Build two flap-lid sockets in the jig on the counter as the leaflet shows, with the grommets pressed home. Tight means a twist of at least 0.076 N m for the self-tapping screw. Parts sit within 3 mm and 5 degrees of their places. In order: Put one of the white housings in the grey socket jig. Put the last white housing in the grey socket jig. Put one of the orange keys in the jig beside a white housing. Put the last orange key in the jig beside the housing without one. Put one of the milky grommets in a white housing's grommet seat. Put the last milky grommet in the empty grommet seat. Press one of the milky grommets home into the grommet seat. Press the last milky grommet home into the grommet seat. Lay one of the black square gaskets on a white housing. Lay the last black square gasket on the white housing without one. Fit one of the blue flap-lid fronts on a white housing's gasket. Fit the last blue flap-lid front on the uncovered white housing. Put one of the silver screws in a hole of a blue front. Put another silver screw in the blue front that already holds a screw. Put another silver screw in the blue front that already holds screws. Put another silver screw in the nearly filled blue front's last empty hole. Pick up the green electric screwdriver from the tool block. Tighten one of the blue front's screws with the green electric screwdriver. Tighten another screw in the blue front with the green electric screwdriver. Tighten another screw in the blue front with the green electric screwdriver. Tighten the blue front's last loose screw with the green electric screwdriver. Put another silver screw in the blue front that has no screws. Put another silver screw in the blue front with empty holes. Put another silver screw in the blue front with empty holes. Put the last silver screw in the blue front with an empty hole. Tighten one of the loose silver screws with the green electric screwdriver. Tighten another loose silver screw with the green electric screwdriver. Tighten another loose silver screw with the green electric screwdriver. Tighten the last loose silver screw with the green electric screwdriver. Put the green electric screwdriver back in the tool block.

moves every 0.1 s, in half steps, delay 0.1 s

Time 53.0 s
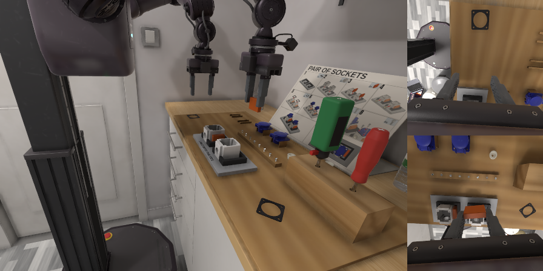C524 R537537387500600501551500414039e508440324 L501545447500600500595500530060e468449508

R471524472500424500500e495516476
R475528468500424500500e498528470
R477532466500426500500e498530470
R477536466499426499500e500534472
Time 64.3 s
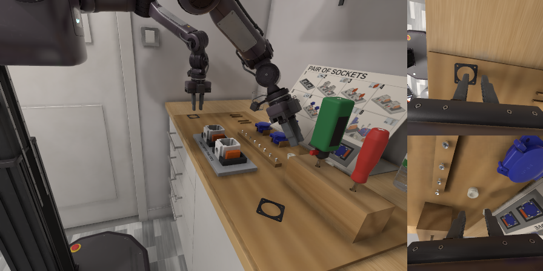C524 R574564385544581461567500574036e495472368 L497571480500600500592500538023e435463499

R494512497 L499498499
R494526494
R494534494
R496534496
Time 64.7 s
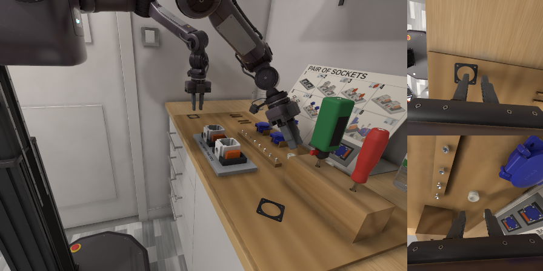C524 R574567385543581460567500574036e495474369 L497571480500600500592500538023e435463499

R496528496
R496516499
R494506497
R496500496
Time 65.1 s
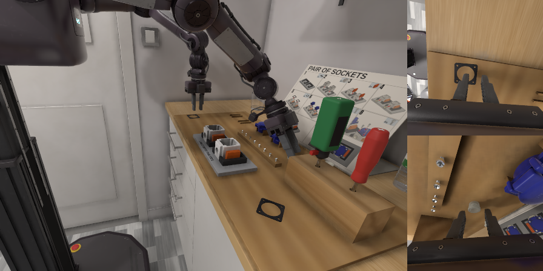C524 R574574385543581460567500574036e493480371 L497571479500600500592500538023e435463499

hold
R496498496501500499464
hold
hold
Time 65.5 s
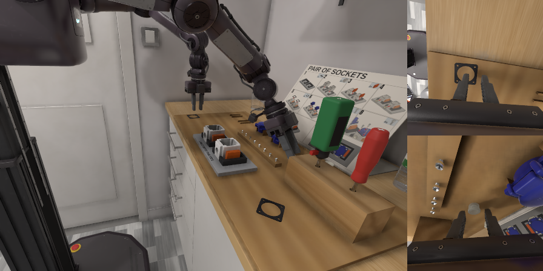C524 R574574385544581461567500574036e493480371 L497571479500600500592500538023e435463499

hold
hold
hold
hold
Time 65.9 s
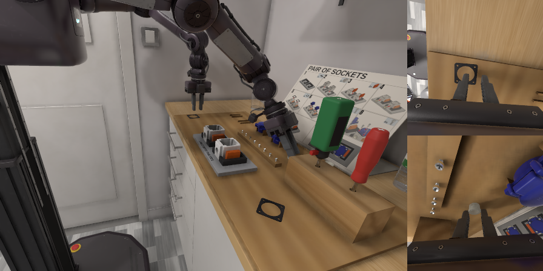C524 R574574385544581461567500574022e494480371 L497571480500600500592500538023e435463499

hold
R496476496
R496452496
R494426497
R493410496
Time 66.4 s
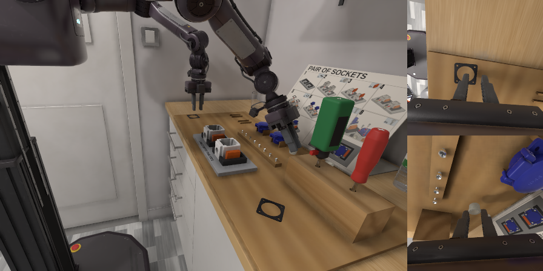C524 R574567385544581461567499574022e495475369 L497571480500600500592500538023e435463499

R487402496504504499500
R479410496510510493500
R462438496521522484500
R443472498532532475500
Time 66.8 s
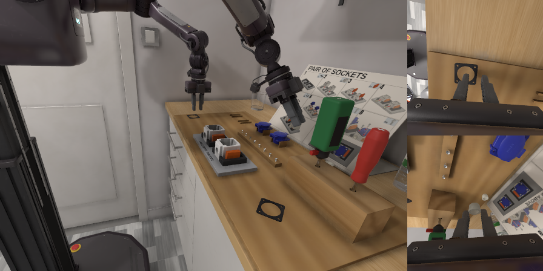C524 R571547385546581464571492570022e497459361 L497571480500600500592500538023e435463499

R432498501542538471500
R428512502549540470500
R425518503550542471500
R425520503553542474500
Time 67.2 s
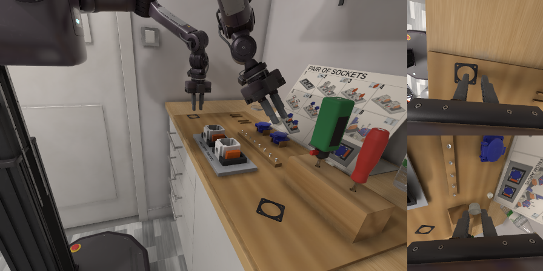C524 R556547386555580476581455539022e498453344 L497571479500600500592500538023e435463499

R424520504556540477500
R424520504556540479500
R425518503556540482500
R424518501559540485500
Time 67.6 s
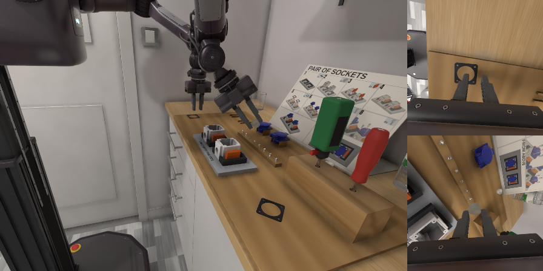C524 R539552387564576490575435489022e499457333 L497571479500600500592500538023e435463499

R424518504561538486500e500528477
R424518504561536489500
R422518503562536491500
R422518503564536495500
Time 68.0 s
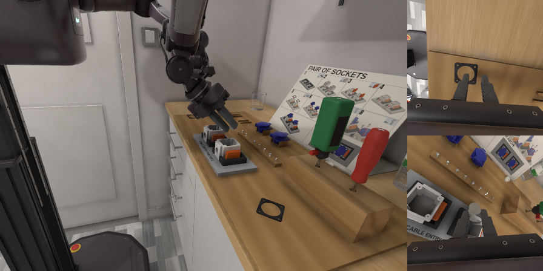C524 R523556388571570506559445440022e499464327 L497571479500600500592500538023e435463499

R422518503564534498500
R422518505565532499500
R428524517558526501500
R435532529547522501500e484574490
